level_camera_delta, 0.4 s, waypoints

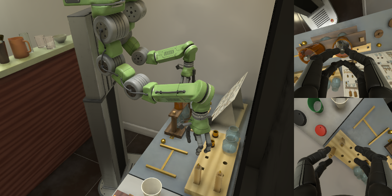R 172 647 682, 0 100 0, -28 0 96, 60, tips 18 -38 146, 18 38 146, -18 38 146, -18 -38 146. L 218 665 1222, -1 100 0, 69 1 72, 9, tips 18 11 147, 18 -15 146, -18 -5 146, -18 6 146. Base. Camera 878, -3 51 86, 100 6 0

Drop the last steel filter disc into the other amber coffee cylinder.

R500500500500500500501t500500500i500501500m500500500r500500500 L500511500500500500496t500501500i500501500m500501500r500499500 B500500500
